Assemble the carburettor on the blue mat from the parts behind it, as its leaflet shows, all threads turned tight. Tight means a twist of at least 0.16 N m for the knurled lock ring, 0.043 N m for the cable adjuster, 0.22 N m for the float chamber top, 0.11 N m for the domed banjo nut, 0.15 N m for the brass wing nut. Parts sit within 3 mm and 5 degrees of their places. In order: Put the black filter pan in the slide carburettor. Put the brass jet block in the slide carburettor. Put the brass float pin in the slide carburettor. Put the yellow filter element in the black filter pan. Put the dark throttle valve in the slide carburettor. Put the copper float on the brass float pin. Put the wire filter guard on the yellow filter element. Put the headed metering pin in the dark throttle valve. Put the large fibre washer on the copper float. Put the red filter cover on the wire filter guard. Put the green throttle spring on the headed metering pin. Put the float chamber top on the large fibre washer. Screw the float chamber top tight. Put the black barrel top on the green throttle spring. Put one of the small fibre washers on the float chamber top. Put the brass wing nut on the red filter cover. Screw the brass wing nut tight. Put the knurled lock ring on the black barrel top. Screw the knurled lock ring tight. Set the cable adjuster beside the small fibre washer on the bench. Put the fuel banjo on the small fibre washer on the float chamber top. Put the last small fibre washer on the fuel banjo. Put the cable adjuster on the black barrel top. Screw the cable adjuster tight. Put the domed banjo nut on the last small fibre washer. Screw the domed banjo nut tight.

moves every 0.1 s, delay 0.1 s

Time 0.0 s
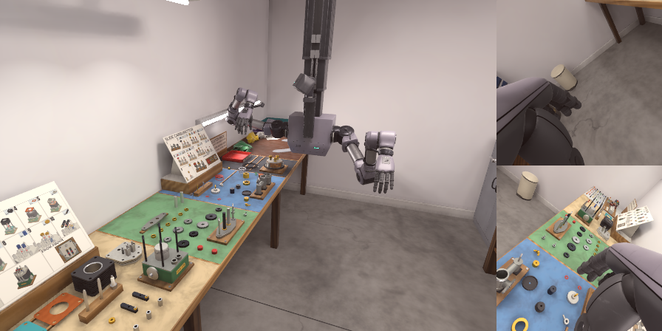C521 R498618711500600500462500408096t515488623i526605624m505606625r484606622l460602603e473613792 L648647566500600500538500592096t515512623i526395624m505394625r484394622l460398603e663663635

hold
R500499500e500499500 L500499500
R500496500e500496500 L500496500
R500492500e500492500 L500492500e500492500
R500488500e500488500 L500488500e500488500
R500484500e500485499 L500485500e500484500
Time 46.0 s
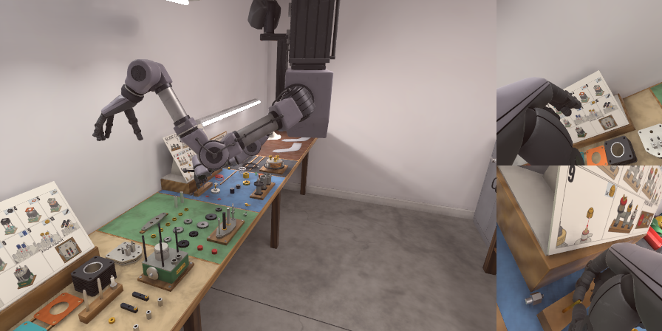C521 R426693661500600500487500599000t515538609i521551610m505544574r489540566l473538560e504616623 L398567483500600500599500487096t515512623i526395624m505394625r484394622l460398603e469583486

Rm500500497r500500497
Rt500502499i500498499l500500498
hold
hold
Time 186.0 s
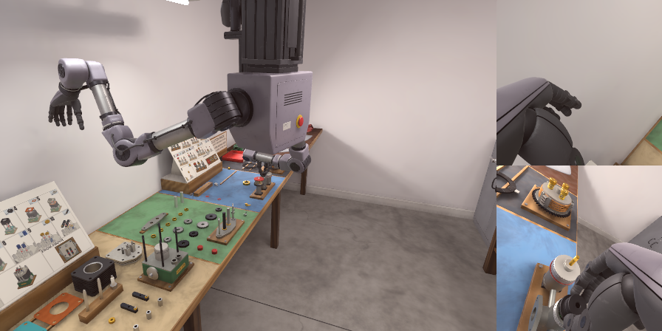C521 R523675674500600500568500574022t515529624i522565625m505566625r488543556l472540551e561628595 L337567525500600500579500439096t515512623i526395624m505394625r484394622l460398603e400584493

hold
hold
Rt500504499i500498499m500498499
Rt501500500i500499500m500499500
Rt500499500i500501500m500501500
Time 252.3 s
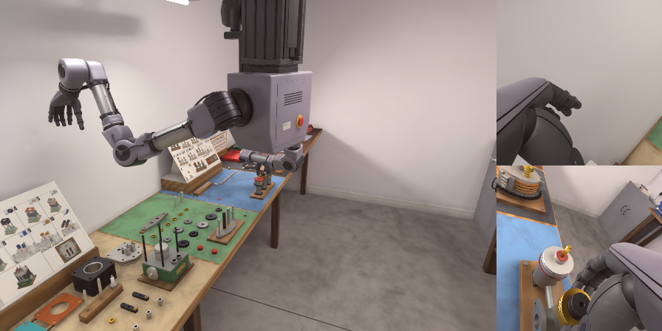C521 R523678674499600500595501531041t514517624i523573625m505573626r488543556l472540550e547627602 L337567525500600500579500439096t515512623i526395624m505394625r484394622l460398603e400584493

R499499501499510499500
R499500501500502499500
hold
hold
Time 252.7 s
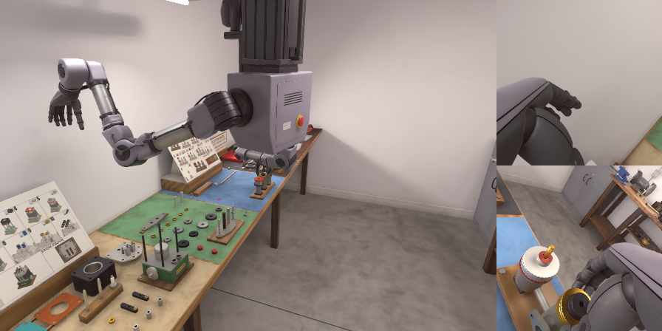C521 R523678674500600500599500514041t515517624i523573625m505573626r488543556l472540550e545627604 L337567525500600500579500439096t515512623i526395624m505394625r484394622l460398603e400584493

R499499501499502500500t503511498i500496499m500494498
R499499501499503500500t501503500i500499500m500498500
R499500501500503500500t500499500i500501500m500501500
R499500501500500500500
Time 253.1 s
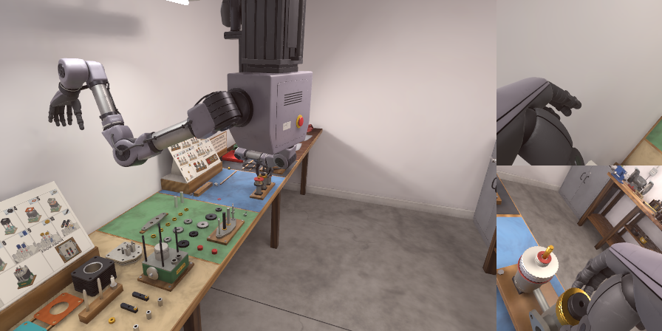C521 R523678674500600500599500511043t514516624i523574625m505574626r488543556l472540550e545626605 L337567525500600500579500439096t515512623i526395624m505394625r484394622l460398603e400584493

R499500501500482500500t500499500i500501500m500501500
R499500501500462500500i500501500
R500501499500452500500t500498500i500502500m500501500
R499500499500450500500
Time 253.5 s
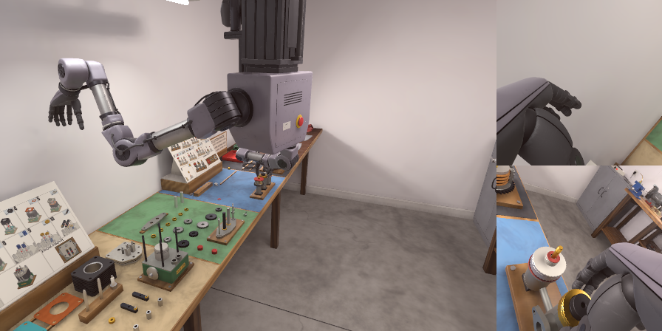C521 R523678675500600500589500545046t514515624i523575625m505575626r488543556l472540550e553629598 L337567525500600500579500439096t515512623i526395624m505394625r484394622l460398603e400583493

R499499499500450500500t500499500i500501500
R500499500500450501500t500501500i500501500m500502500r500499502l500499502
R500500500500450501500t500502500r500498504l500499503
R500500500500450501500m500501499r500498506l501498505
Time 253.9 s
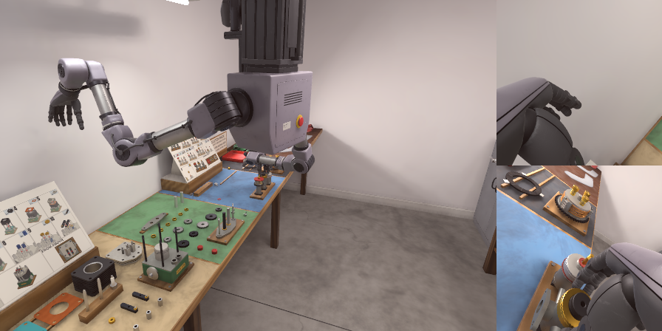C521 R523678675500600500537500593048t514514624i523577626m505577626r488543557l472540551e574625593 L337567525500600500579500439096t515512623i526395624m505394625r484394622l460398603e400583493

R500500499500450501500t500502500r500499505l500499504
R500499500500454501500t501501500i500498500m500497500r500499506l500499506
R500499500500471501500i500495500m500495500l500499504
R500500500500492501500i499495500m500495500r500499503
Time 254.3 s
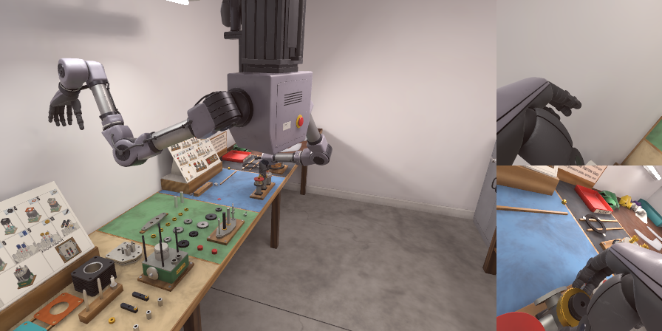C521 R523678674501600500469500595046t515515624i523576626m505576625r489540564l473538558e591615598 L337567525500600500579500439096t515512623i526395624m505394625r484394622l460398603e400583493

R499500500500502500500i499495500m500495500
R500500500500504500500t500506499i500497499m500498499
R500500500500504500500t501517497i499493498m500493497r500500498l500500498
R501500500500506500500t502528494i499488497m500489496r500500497
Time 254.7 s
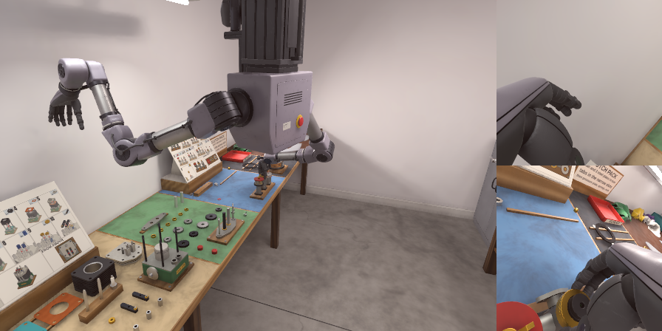C521 R522678674500600500470500595043t515515624i523573625m505573625r489540566l473537559e590616597 L337567525500600500579500439096t515512623i526395624m505394625r484394622l460398603e400583493

R500500501500520500500t503529493i499486497m500487496l500500497
R500500501500536500500t503529493i499485497m500486496r500500497
R500500501500544500500r500500497l500500498
R500500500500546500500t503529493l500500498
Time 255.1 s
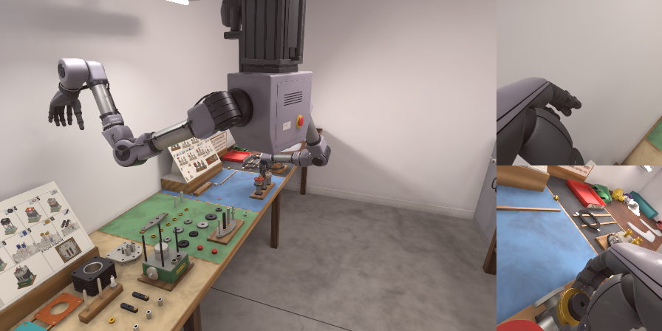C521 R523678675500600500507500600040t515517624i523572625m505572625r489540562l473537556e578624593 L337567525500600500579500439096t515512623i526395624m505394625r484394622l460398603e400584493

R501500500500545499500r500500497l500500498
R501500500500543499500
R501500500500535499500t508530492r500501497l500501498
R501500499499525499500
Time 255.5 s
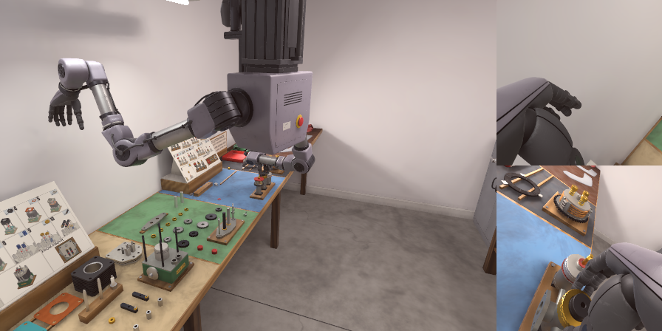C521 R522678675499600501565500576040t511517624i523571625m505573626r489540559l473537554e560629595 L337567526500600500580500439096t515512623i526395624m505394625r484394622l460398603e400584493

R502501498499521499500t509529493m500484495l500501498
R503501497499520499500m500482494r500501499
R502501498499520499500
R502501498499520500500t510529493m500483494r500501499l500501499
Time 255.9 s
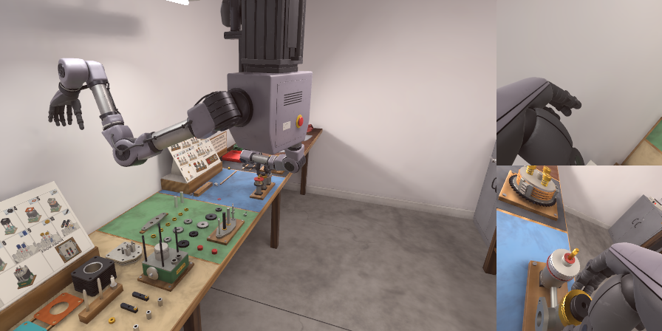C521 R522678675500600501584500554039t513518624i523571625m505574626r488541557l473539552e553628598 L337567526500600500579500439096t515512623i526395624m505394625r484394622l460398603e400584493

R502501496499520500500
R503501496499520499500
R503502494498520499500t503526493m500482494r500501500l500501500
R503502493498519499500
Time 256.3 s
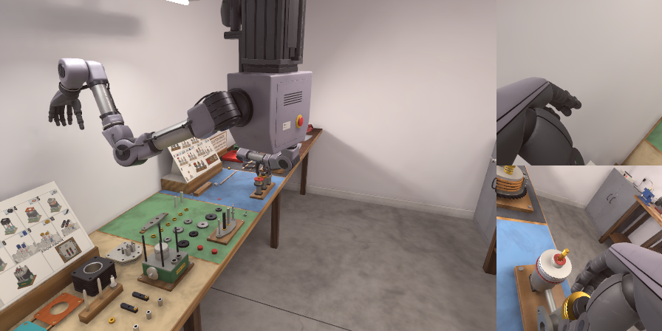C521 R522678676500600501596500529036t518521624i522569625m505575626r488542556l472540551e547627603 L337567526500600500579500439096t515512623i526395624m505394625r484394622l460398603e400583493

R502502493499513499500
hold
R501502494498502500500
hold
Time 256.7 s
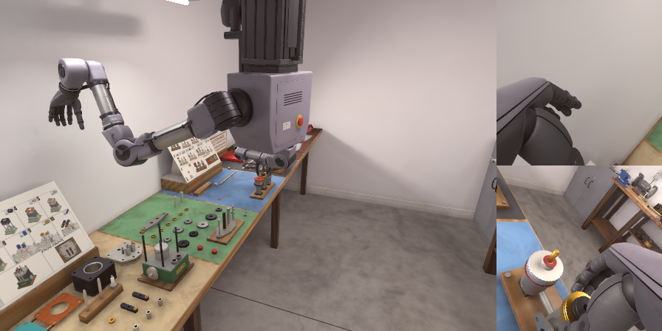C521 R523678676500600502599499515037t517520624i522569625m505575626r488543556l472540551e545626604 L337567526500600500579500439096t515512623i526395624m505394625r484394622l460398603e400583493

hold
R501503494499502500500t501520495i499492498m500486495
R501503494499504500500t500507499i500497500m500495499
R501502494498505500500t501500500i500501500m500501500
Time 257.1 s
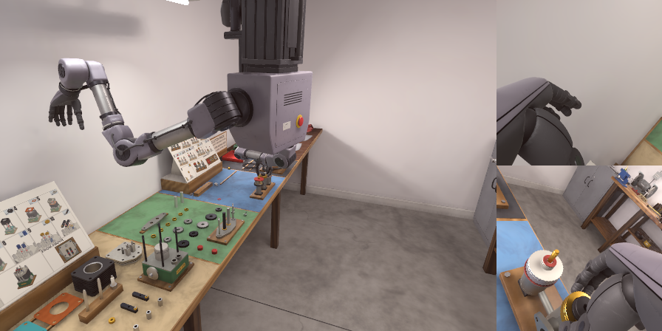C521 R523678676500600501599500514038t516519624i522569625m505575626r488543556l472540551e544626605 L337567526500600500579500439096t515512623i526395624m505394625r484394622l460398603e400583493

R501502494498501500500t501500500
R500503496499481500500t501500500m500501500
R500503498499459501500t499500500i500499500m500501500
R500502498500448501500t499498500i500500499m500503500
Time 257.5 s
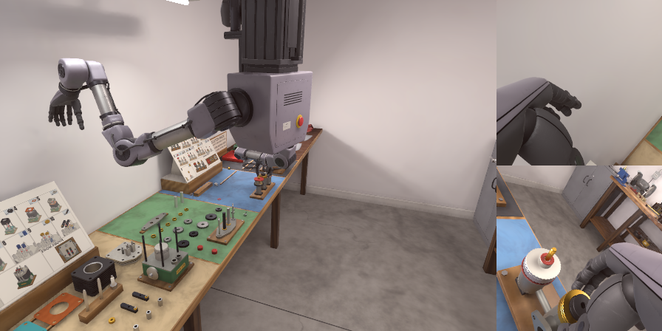C521 R523678675500600500596500529043t518517625i523573626m505576626r488543556l472540551e550628600 L337567526500600500579500439096t515512623i526395624m505394625r484394622l460398603e400583493

R500500500500446500500t499497500i500501500m500504500
R499500500500446500500t499497499i500501499m500502500
R500500500500445501500
R500500499500445501500t499501500i500502500m500499500r500499503l500499503
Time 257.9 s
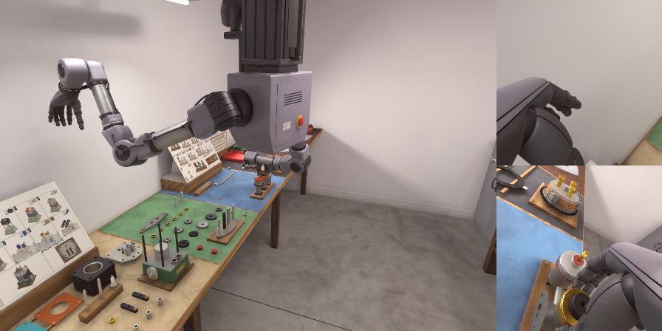C521 R523678675501600499548500588049t517514624i523575625m505580626r488543556l472540551e570627593 L337567525500600500579500439096t515512623i526395624m505394625r484394622l460398603e400583493

R499499500501445501500m500498499r500498504l500499504
R499499499501446501500t499503500r500499505l501498505
R500499499500445501500i500501500r500499505
R500498499500445501500l500499502
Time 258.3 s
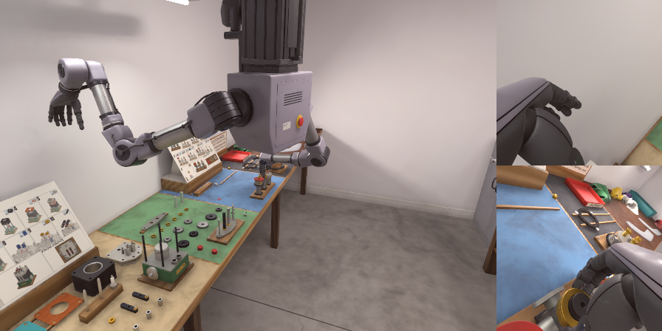C521 R523679674501600500472501596047t516515624i523576625m505578625r488541561l473538556e592614598 L337567525500600500579500439096t515512623i526395624m505394625r484394622l460398603e400583493

R499498500500450502500i500499500m500499500r500499504l500499503
R499498500500469502500t499500500i500495500m500495500r500499503
R499498500500489501500
R500500499500500500500i500495500m500495500
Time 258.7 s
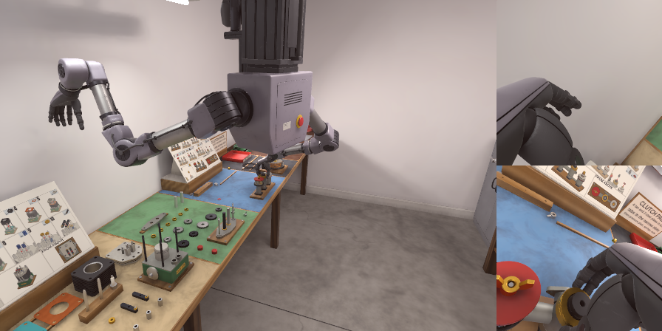C521 R523678674500600500425500566045t515515624i523574625m505575625r489540566l473537559e599604608 L337567526500600500579500439096t515512623i526395624m505394625r484394622l460398603e400583493

R500500500500503500500t500501500i500499500m500499500
R500500500500503500500t501512499i500496499m500495499r500500499
R500500500500505500500t502524496i499490498m500490497r500500497l500500498
R500500500500520500500t503533492i499485497m500485495
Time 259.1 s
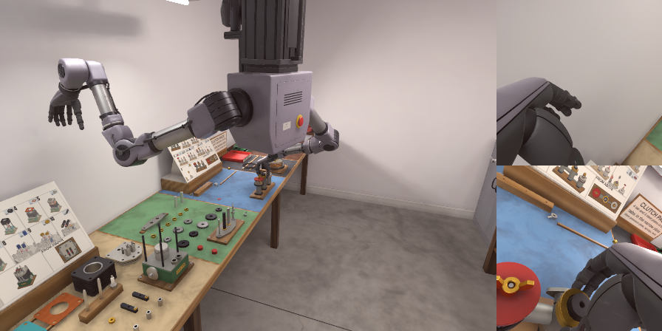C521 R522678674500600500427500569042t515516624i523573625m505573625r489540565l473537559e598605606 L337567525500600500579500439096t515512623i526395624m505394625r484394622l460398603e400584493

R500500501500537500500r500500497l500500497
R500500501500546500500t506532491i499483496m500484494r500500497
R501500501500549500500t512533491l500500498
R499500500501550500500t514532491m500485495r500500497l500500498
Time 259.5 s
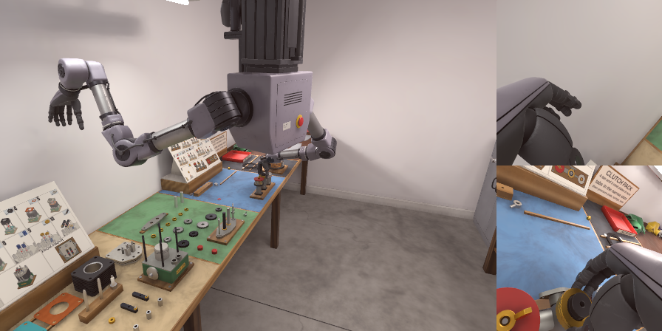C521 R523678675500600499472501596038t506519623i523572625m505571625r489540561l473537556e589617596 L337567526500600500579500439096t515512623i526395624m505394625r484394622l460398603e400584493

R497500499501550500500t517531492i498482495m500487496r500501497l500500498
R493499499500549501500t511529493i499484496l500501498
R491499500500548501500
R490498502500539501500r500501498l500501498
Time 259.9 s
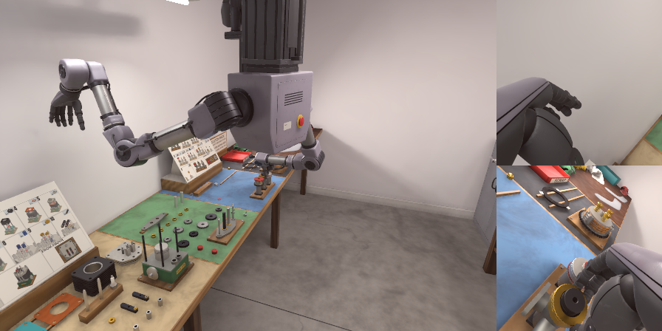C521 R525679674501600500541500591027t502526622i523571625m505564623r488541558l473538553e569627593 L338568526500600500579500439096t515512623i526395624m505394625r484394622l460398603e400584493

R490498502500527501500
R490497504501520501500
R489497505501519501500t517524493i498479495m500488497r500501499l500501499
R489497506500519501500
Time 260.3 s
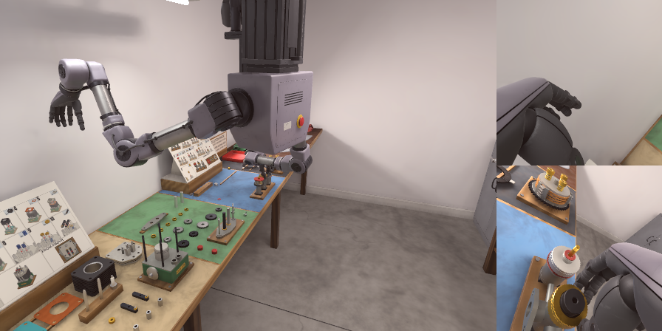C521 R526679673501600500574499568018t499533620i523570625m505562622r488542556l473538552e559629595 L338568525500600500579500439096t515512623i526395624m505394625r484394622l460398603e400584493

R489497506500519502500
R488496506501519502500
R488496508501519502500t518521493i498479494m500490496l500501500
R488496509500519502500
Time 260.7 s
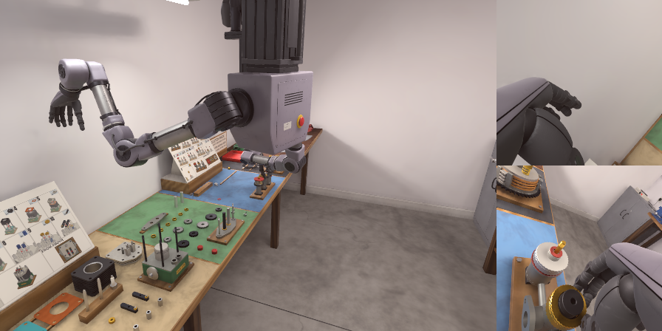C521 R526679672502600500590498544008t499539619i522567626m505557622r488543556l472539551e552629598 L338568525500600500579500439096t515512623i526395624m505394625r484394622l460398603e400584493

R488496509500518502500t518518494i498479493m500490496
R488497508500512502500t516513496
Rt516513496i498479493m500489495
hold
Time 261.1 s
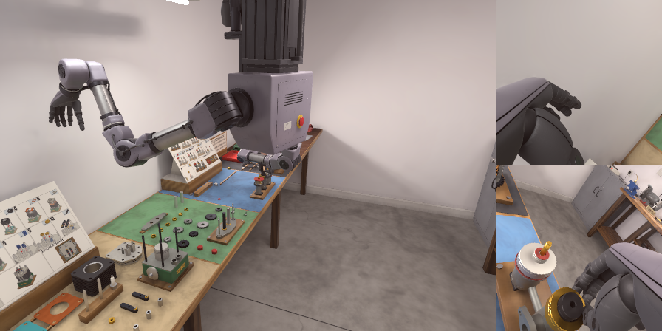C521 R526679672502600499597498524000t502550616i522564626m505556623r488543556l472540551e549628601 L338568525500600500579500439096t515512623i526395624m505394625r484394622l460398603e400583493

R487497509
Rt514507498m500489495
R487497510501500503500t513500502i499487496m500496498r500500502l500499501
R487498510501502503500t510484506i500501498m500510501r500499505l500499504
R487498509502503503500t508470508i501511499m500517502r500496507l501498508
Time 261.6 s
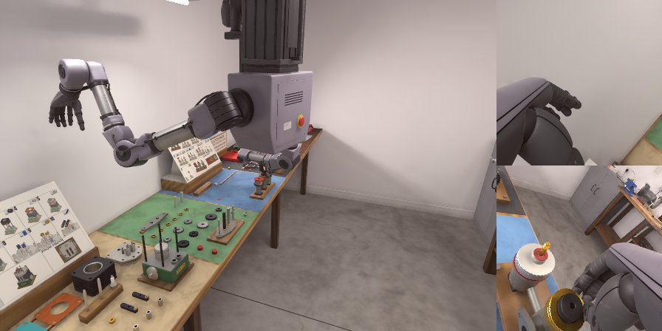C521 R526679672502600499597498523000t502551616i522563626m505556623r488542557l472540552e548627602 L338568525500600500579500439096t515512623i526395624m505394625r484394622l460398603e400584493

R487498509502500503500t514463509i501513500m500516502r500498507
R487498509501483503500t517458509i501513500m500514501r500499506
R485498509500462503500t520454508i501506500m500507500
R483499508501452503500t522450506i500501500
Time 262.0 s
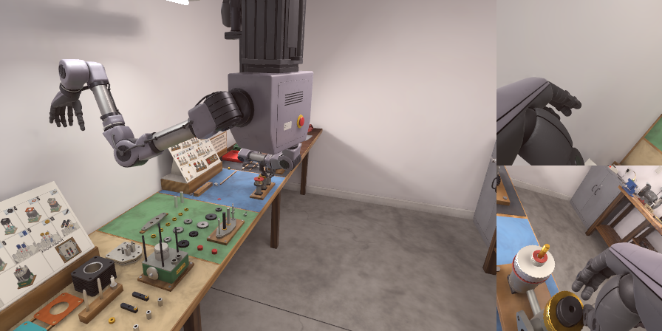C521 R527679673502600499593498537017t502544617i523577625m505575625r489540565l473538559e554628598 L338568525500600500579500439096t515512623i526395624m505394625r484394622l460398603e400583493

R482500506501449503500t524449504
R481502502500448503500t524450502
R481503499500450504500t522455501
R482504496499451504500t519461500
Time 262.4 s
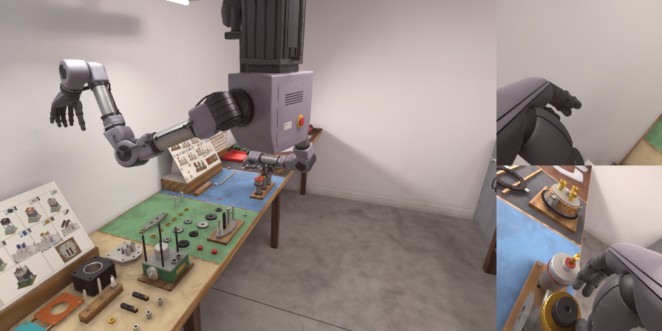C521 R527677676503600500542499591036t503526621i523577626m505577625r489540566l473538559e574625594 L338568526500600500579500439096t515512623i526395624m505394625r484394622l460398603e400583493

R485505493499450503500t518465500
R491504494500450502500t512491500
R500501497500449501500t501508501
R500500498500450501500t496518502
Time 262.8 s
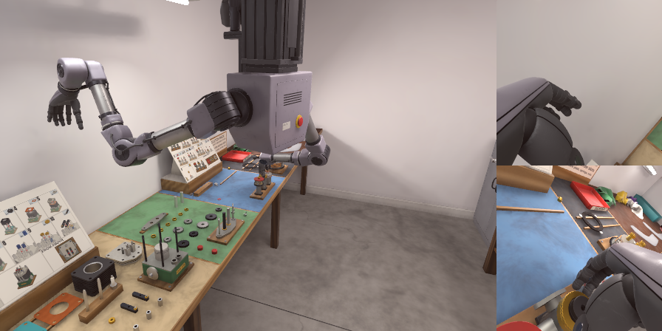C521 R522678675501600499469501595066t521496623i523577626m505577625r489540566l473538559e592614599 L337567525500600500580500439096t515512623i526395624m505394625r484394622l460398603e400583492

R499499499500451502500t495502501i500498500m500499500
R500498500500468502500t497500500i500495500m500495500
R500499500500490501500t498501500i499495500
R500501499500501501500i499495500m500495500
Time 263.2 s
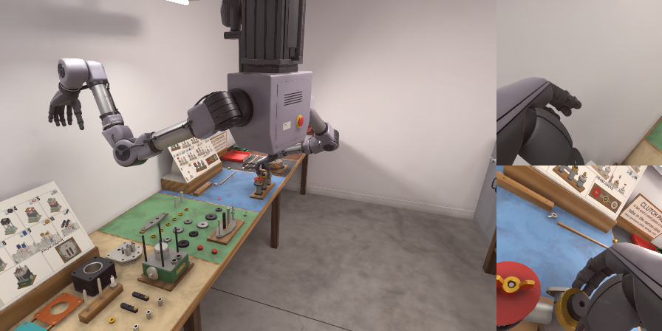C521 R522678674500600500424500565055t516504625i523574626m505574625r489540566l473538559e599604608 L337567526500600500579500439096t515512623i526395624m505394625r484394622l460398603e400583493

R500501500500503500500t500506500i500499500m500501500
R501500500500503500500t500505500m500501500
R501500500500506500500t500505500
R501501500500520500500t500506500
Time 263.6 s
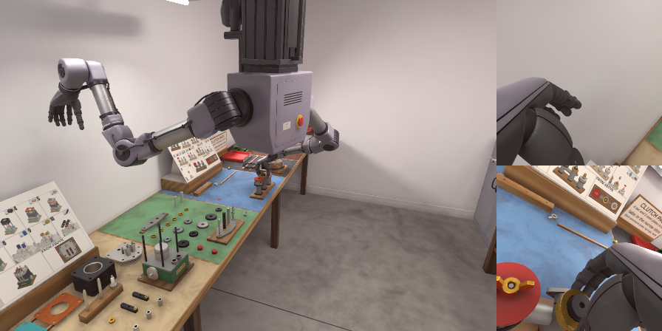C521 R522678674500600500427500569048t515511625i523573626m505574625r489540566l473538559e599605606 L337567525500600500579500439096t515512623i526395624m505394625r484394622l460398603e400583493

R500501500500537500500t500506500
R499501500500546500500t500506500i500499500
R499500501500547500500t500502500i500498500m500499500
R500499501500548499500t501511498i499493498m500494498r500500498l500500499
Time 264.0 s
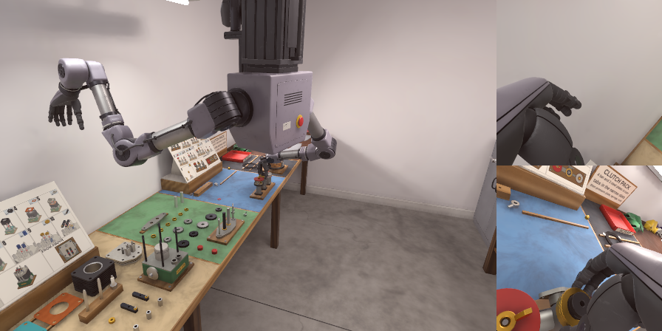C521 R523679674500600499473500596044t514515625i523574626m505575625r489540566l473538559e588618596 L337567525500600500579500439096t515512623i526395624m505394625r484394622l460398603e400584493

R500499501500549499500t503524495i499487497m500489497r500500497l500500497
R499500500500548499500t504533491i499483496m500485495r500500497
R500500500500546499500r500500497
R498499500500537499500t511532491i499482495m500486495r500500497l500500498
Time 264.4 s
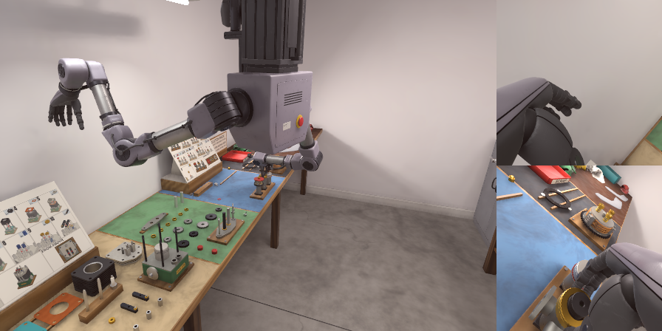C521 R523679674499600499542501591039t507518624i523573625m505572625r489540563l473538557e568627593 L337567525500600500579500439096t515512623i526395624m505394625r484394622l460398603e400584493

R498499501500527499500t516531492r500500497l500500498
R496498502500522500500i498481495m500488496r500500497l500500498
R496498502500520500500t518531491r500501497l500501498
R497499502500520500500
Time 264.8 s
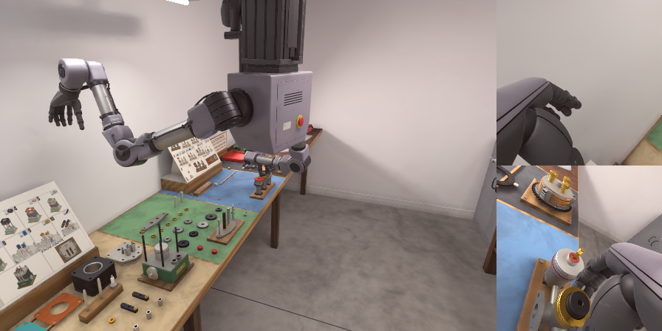C521 R523679674500600500573500568038t507519624i523572625m505571624r489540559l473538554e558629595 L337567525500600500579500439096t515512623i526395624m505394625r484394622l460398603e400584493

R497499502500520500500t517532491r500501498l500501498
R496498504501520501500
R496498505501520501500t519531491r500501498l500501498
R495498505500521501500
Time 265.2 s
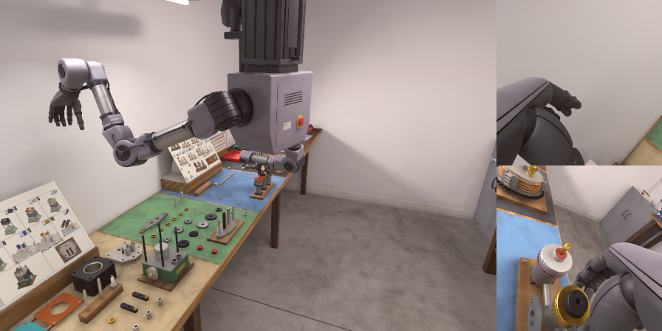C521 R524679673501600500589500546035t506520623i523572625m505568624r488541557l473539552e552628598 L337567525500600500579500439096t515512623i526395624m505394625r484394622l460398603e400584493

R494497507501520501500t510529492i499483496r500501499l500501499
R495497508501513501500
hold
R495497508501502501500
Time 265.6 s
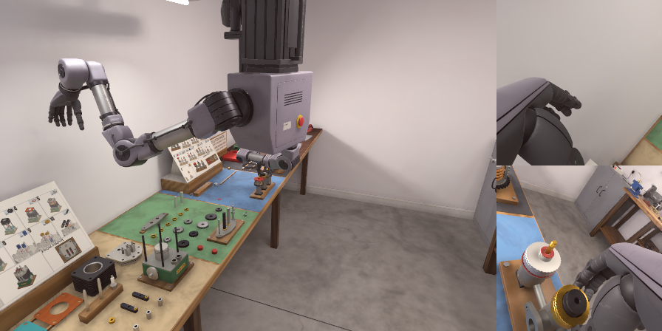C521 R524679673501600499597500526030t502524622i523572625m505566623r488542556l472540551e548628601 L337567525500600500579500439096t515512623i526395624m505394625r484394622l460398603e400584493

hold
Rt511521496i499487497m500493498r500501500
Rt505508499i500495499m500497499
Rt501500500i500501500m500499500r500499500
